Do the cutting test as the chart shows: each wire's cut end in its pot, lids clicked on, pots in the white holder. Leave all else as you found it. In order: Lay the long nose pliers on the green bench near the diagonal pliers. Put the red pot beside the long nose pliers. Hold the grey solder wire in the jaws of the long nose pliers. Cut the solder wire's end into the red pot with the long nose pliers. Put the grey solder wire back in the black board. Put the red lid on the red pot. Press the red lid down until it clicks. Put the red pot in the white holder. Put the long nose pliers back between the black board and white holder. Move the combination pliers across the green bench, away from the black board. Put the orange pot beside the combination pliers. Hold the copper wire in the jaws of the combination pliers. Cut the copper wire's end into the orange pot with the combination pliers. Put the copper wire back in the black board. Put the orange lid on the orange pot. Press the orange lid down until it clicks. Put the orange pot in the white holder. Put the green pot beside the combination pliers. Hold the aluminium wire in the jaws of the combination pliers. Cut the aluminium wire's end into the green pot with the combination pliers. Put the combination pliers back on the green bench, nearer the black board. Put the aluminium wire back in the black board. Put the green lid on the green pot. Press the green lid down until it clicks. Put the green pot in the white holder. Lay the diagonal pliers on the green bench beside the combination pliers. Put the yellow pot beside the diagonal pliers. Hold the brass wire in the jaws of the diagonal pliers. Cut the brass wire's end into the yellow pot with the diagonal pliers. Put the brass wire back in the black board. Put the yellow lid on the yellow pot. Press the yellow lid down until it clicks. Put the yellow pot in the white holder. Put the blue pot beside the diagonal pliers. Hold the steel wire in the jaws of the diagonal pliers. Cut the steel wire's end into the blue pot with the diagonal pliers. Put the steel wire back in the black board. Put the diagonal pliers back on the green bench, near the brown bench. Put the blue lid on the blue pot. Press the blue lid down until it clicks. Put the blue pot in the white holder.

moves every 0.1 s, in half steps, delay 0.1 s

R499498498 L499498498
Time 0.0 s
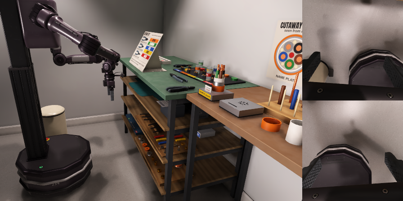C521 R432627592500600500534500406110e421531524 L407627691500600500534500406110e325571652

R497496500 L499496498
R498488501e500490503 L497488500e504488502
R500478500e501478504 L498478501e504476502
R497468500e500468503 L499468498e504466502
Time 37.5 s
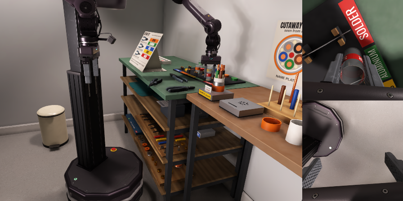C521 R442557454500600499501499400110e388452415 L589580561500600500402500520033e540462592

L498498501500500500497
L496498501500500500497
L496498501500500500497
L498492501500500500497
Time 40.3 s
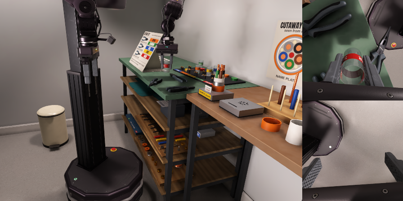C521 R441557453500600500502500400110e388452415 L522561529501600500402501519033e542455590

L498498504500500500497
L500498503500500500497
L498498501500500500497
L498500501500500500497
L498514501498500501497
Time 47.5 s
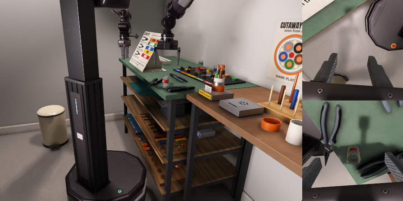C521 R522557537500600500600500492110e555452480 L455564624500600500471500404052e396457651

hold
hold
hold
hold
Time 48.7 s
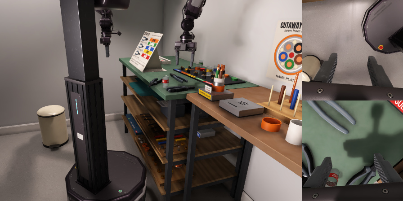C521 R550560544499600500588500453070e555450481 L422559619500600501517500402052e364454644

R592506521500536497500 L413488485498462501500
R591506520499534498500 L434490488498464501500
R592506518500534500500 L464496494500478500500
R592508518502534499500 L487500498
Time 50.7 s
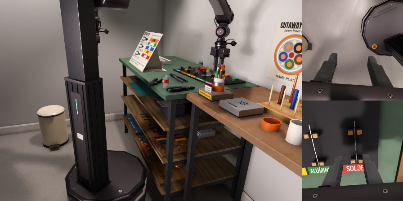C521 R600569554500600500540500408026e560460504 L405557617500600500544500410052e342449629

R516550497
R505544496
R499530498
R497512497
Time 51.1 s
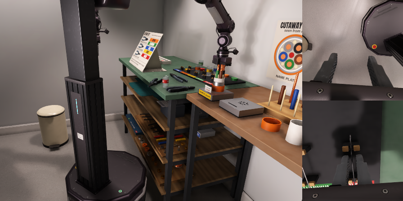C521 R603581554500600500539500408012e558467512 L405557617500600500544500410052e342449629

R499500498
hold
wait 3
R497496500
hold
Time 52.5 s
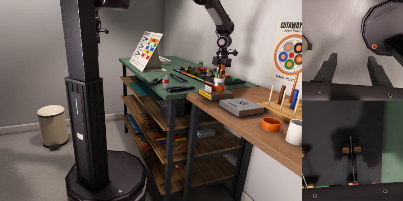C521 R603581554500600500539500408008e558468513 L405557617500600500544500410052e342449629

hold
hold
hold
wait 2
R497468500 L499498498500500500460
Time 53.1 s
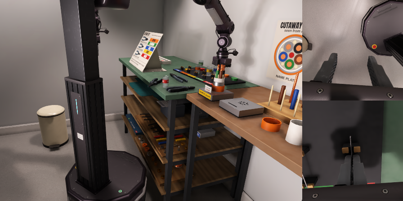C521 R603581554500600500539500408002e558468513 L405557617500600500544500410052e342449629

R497440500 L499498498500500500460
R499432498 L499500498500500500460
R497442497 L496500498500500500460
R497464497e506480495 L497500500500500500468
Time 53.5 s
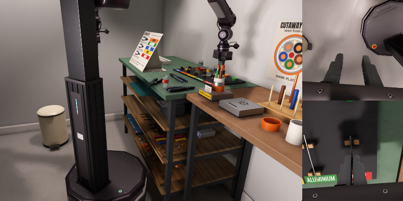C521 R603570554500600500539500408002e559463507 L405557617500600500544500410025e342449630

hold
hold
R497500500
hold
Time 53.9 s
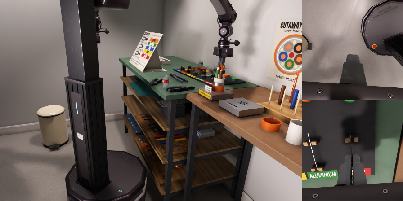C521 R603567554500600500539500408002e560460506 L405557617500600500544500410000e342449630

hold
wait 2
B500500499
B499498491
B497494477
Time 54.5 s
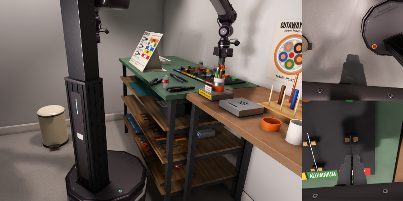C521 R603567553500600500539500408002e560460506 L406557617500600500544500410000e342449630

B495491461
B493488448
B491485439
B490484434
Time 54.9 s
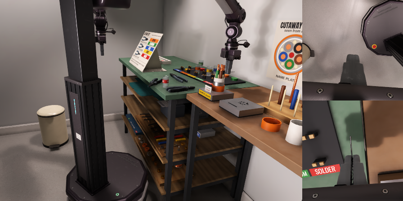C521 R607567526500600500526500403002e558460488 L419557615500600500532500405000e355449635

B490484432
B491485435
B492487442
B494489452
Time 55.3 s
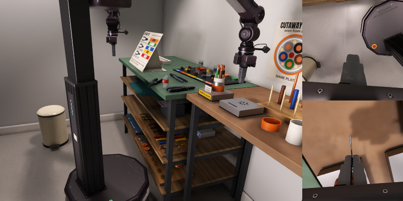C521 R606567482500600501506501400002e550460455 L440557607500600500512500401000e381449641

B496492466
B498496482
hold
hold
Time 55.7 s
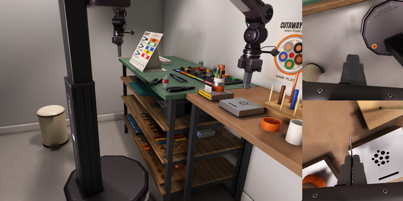C521 R602567464500600501497501400002e543460439 L448557603500600500503500400000e396449642

hold
hold
hold
R486474502500490487500 L508500488500516500500
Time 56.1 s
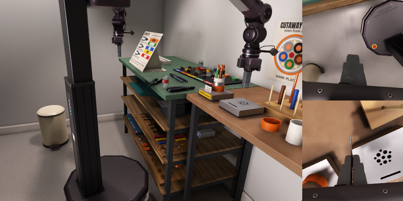C521 R602567466500600500497500400002e543460439 L448557604500600500503500400000e395449642

R474444509500480476500 L520502480500532500500
R462424514504478470500 L528504471500536500500
R454418521504478470500 L532504467500536500500
R441426524504478470500 L538504465500536500500
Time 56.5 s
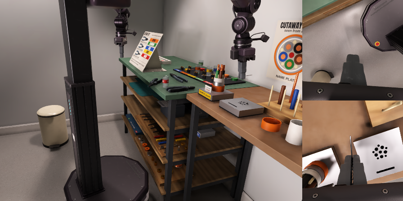C521 R596555467518598502511501401002e535453425 L453558599500600500481500402000e404451644

R431438530506476471500 L542506463499536498500
R421460534508476472500 L541506462500536500500
R412480536508476472500 L541504462500536500500e590514497
R408492537509476474500 L541504462500536500500
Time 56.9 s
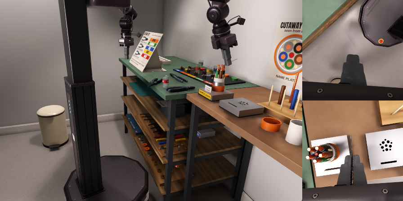C521 R581543474538592511528500404002e520443412 L462559591499600500454500411000e421456645

R406496538512476474500 L541504462499536498500
R405494540513476473500 L540504460499536498500
R405494540513478473500e478486490 L540504460502536499500
R409494539515478474500e499504498 L540506463500536500500
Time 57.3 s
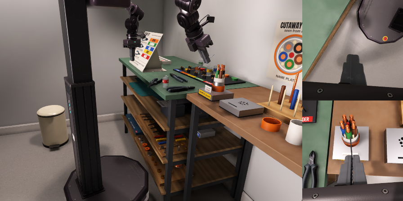C521 R560543482552581527545500411002e510435407 L472560582500600500431500427000e439459643

R414492538518478474500e522520507 L540506463500534500500
R411492537518478474500e544542517 L541504462500534500500
R409492539518478474500e555568527 L541504462500536500500
R406494538518476474500e550588531 L540504463499536498500
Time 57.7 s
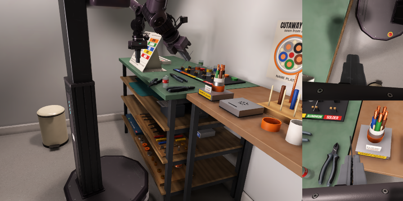C521 R540541490559567545559501419002e513439408 L482562574499600500414500448000e454462637

R405492540520476475500e530600529 L538504462499536498500
R402494542522476476500e505604525 L538504462500536500500
R401500541523478478500e483602517 L541504462500536500500
R408518537524478479500e466598516 L541504462499536498500
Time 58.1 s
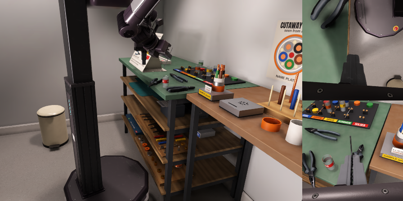C521 R520540498560549564573500431002e519459414 L491563565499600500403499474000e466463629

R417540535523476480500e452590515 L541504462500536497500
R433560529524476482500e445580516 L541504462502536499500
R446576523525478483500e439574518 L541506462500536500500
R456582519524478485500e430572520 L538504465499536498500
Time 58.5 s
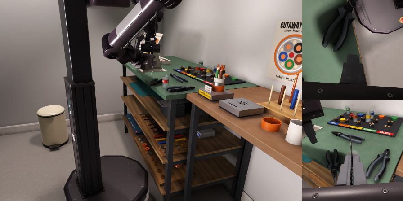C521 R503551504553527581584500445002e510479417 L501564556500600500400500502000e476463619

R458582518524476485500e423568527 L532504470499536498500
R461572513525476486500e422562532 L526502475500536500500
R468556509525478489500e426556537 L518502482500534500500
R480534504513486494500e454532526 L509502489500522500500
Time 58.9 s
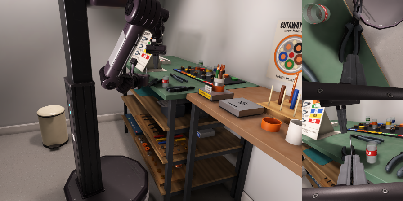C521 R495567508540504592592500460002e492495423 L508565550500600500404500530000e482462611

hold
hold
hold
L499522508499500498500
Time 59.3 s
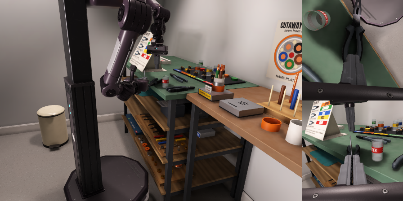C521 R493570508536500593593500464002e486499426 L509565549500600500407500536000e484461609

L502546514499502498500
L500558516
L500558513500502500500
L501550510
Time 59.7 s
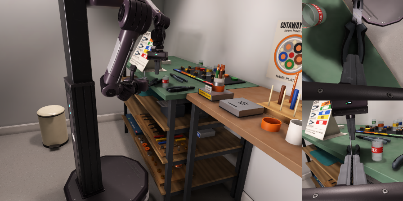C521 R493570508536500593593500464002e486499426 L510576552500600500407500537000e483466609

L500540506
R497500500502500499500 L498536504
L496532501e502512487
L497516500
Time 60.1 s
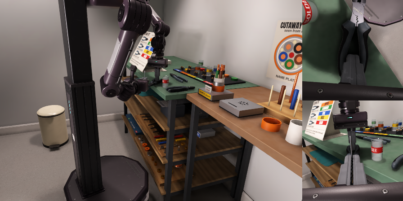C521 R494570508536500593593500464002e486499426 L510585553500600500407500537000e482471606

hold
L498498501
hold
L498500501500500497521
hold
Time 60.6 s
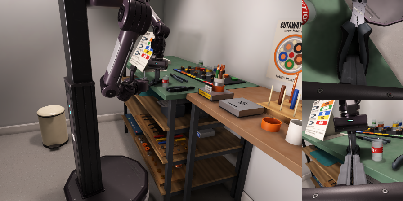C521 R493570508536500593593500464002e486499426 L510587553500600500407500537000e482471605

L497498500500500500500
hold
hold
hold
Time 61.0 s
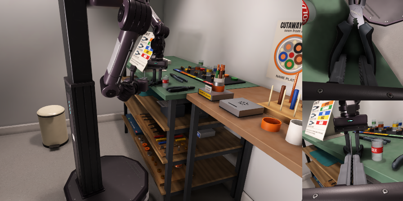C521 R493570508536500593593500464002e486499426 L510586553501600500407501537021e482471605

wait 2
L496476501
L497456503
L498468501
L497490500
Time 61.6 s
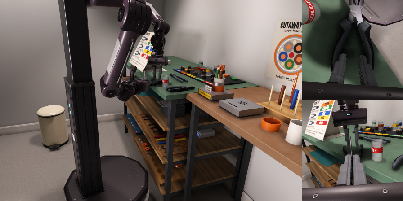C521 R493570508536500593593500464002e486499426 L510581553501600500407501537021e482469607

hold
hold
L495482494487500506540
L492464491474500512540
R497498503 L496454498468500512540
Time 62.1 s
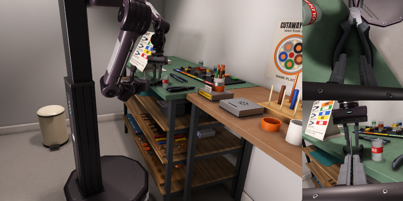C521 R494570508536500593593500464002e486499426 L510579552499600496407500537021e482468609

L500456506469500510540
L501472507481500509540
L498490501493500504532
hold
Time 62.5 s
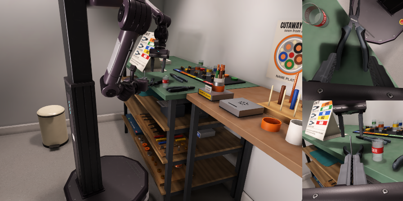C521 R493570508536500593593500464002e486499426 L510571553491597476407500537061e477464618

hold
hold
hold
hold
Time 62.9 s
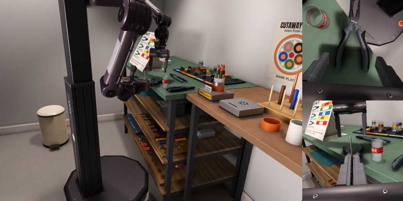C521 R494570508536500593593500464002e486499426 L510571552491596475407500537080e476464618

hold
R507520520500498500500e492510512 L491516484502498499500
R515538542500496500500e487522527 L485532468502496499500
R519534550 L483538462500496500500
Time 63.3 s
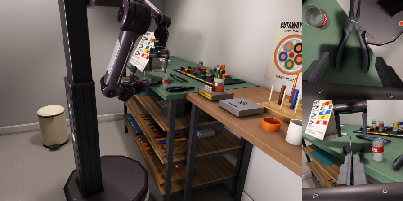C521 R494572510535500594594500465002e485500427 L510572551491597476407500536080e477465617

R517522544499498498500 L485538468500496500500
R509512526 L490536479
L494532490
L493530495
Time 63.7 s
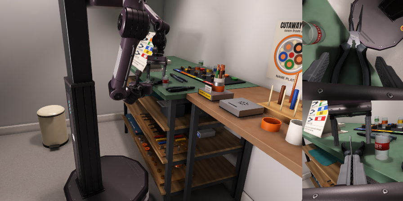C521 R498578518534500594594500466002e485504433 L507581544491597476406500534080e478472612

R497498500 L496528498
L498516501
hold
hold
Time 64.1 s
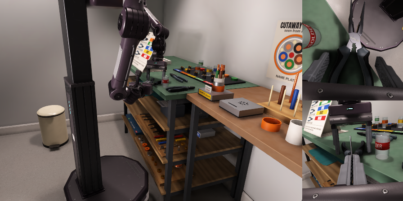C521 R498578518534500594594499466002e485504433 L507586543491597476406500534080e478475609

hold
hold
R498500501
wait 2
R503500516
R508500530
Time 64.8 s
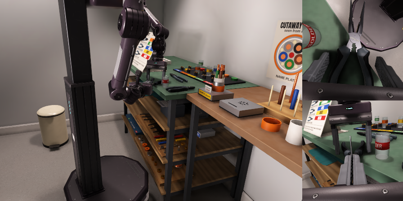C521 R498578519534500594594499466002e485504433 L507586543492597476406500534080e477475609

R510498536
R510498536
R510498536
R510498536
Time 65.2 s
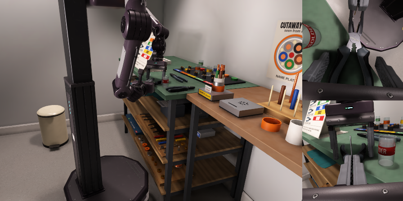C521 R501578527534500594594500466002e487506436 L507586543492597475406500534080e477475609

R509498532498500501500
R507500526
R505500515500500500500
hold
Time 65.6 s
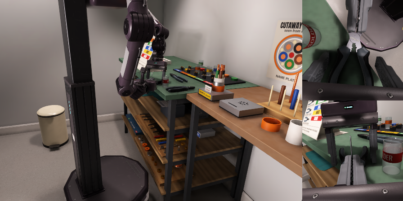C521 R503578533534500594594500466002e489507438 L507586543492597475406500534080e477475609

R498498501 L498502501500498500500
hold
L498502501500500500496
hold
L498502501500500500496
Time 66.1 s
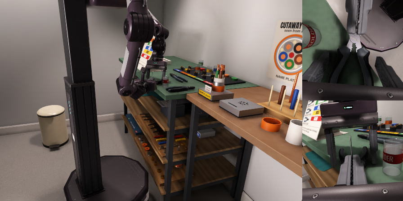C521 R503578533534500594594500466002e489507438 L507586543492597475406501534080e477475610

hold
hold
L497500503501500502496
hold
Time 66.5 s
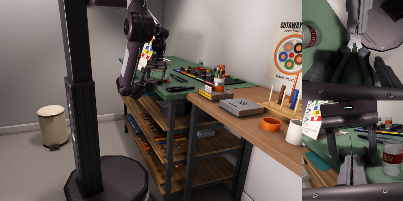C521 R503578533534500594594500466002e489507438 L507586543492597475406501534076e477475610

hold
hold
hold
L496502501500498500496
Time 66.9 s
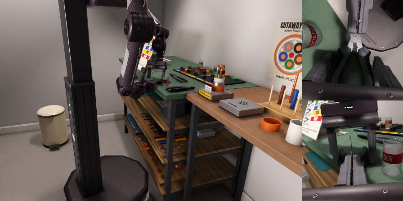C521 R503578533534500594594500466002e489507438 L507586543492597475406501534072e477475609

hold
L496502501500500500496
hold
L500502500500500500496
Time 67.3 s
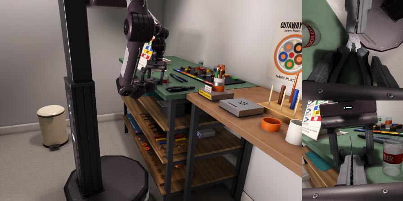C521 R503578533534500594594500466002e489507438 L507586543492597475406501534065e477475610

hold
L500502500500500500496
hold
L503502500500500500496
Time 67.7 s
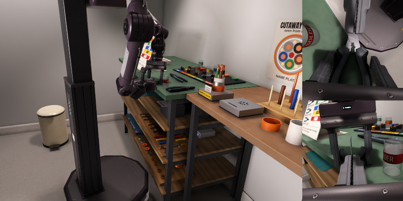C521 R503578533534500594594500466002e489507438 L506586544492596475406501534060e477476610

hold
L504502499500500500496
hold
L504502499502500499496
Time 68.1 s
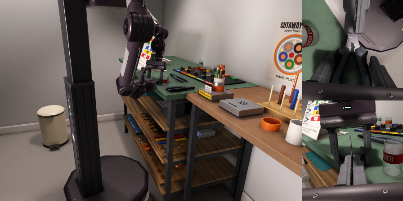C521 R503578533534500594594500466002e489507438 L506586544492596475406501534059e477476610

hold
L506502498500500500496
hold
hold
hold
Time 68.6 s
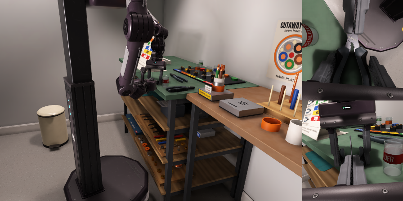C521 R503578533534500594594500466002e489507438 L506586544492596475406501534057e477476610

L506502498502500499505
hold
L509502498500500500505
hold
hold
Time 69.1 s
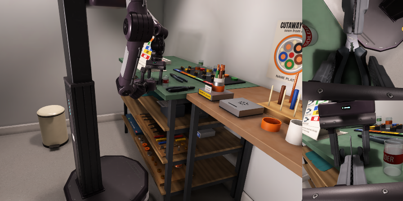C521 R503578533534500594594500466002e489507438 L506586544492596475406500534055e477476610

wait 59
L509500498
R499498498
L509498498
R499498498
hold
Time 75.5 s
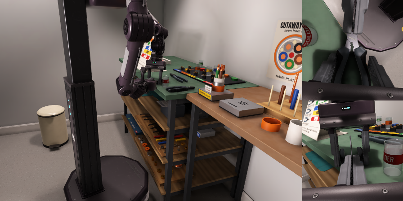C521 R503577533534500594594500466002e489507438 L506586544491596475406500534054e477476610

L509498498502500499505
hold
hold
L503498497500500500505
L500498500
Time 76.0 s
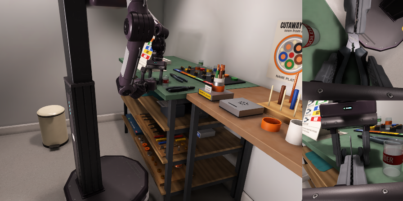C521 R503577533534500594594500466002e489507438 L507586544491597476406500534051e477475610

hold
hold
R497474500 L498476501e504484507
R497450500 L498450501e504468517
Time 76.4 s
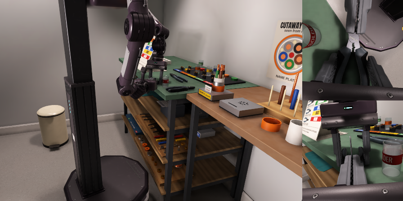C521 R503577533534500594594500466002e489507438 L507586544491597476406500534051e478475609

R497438500 L500436500e503464521
R497434500 L499434498e501466523
R497432500 L500430500e503466519
R503432500 L504430499e503464516
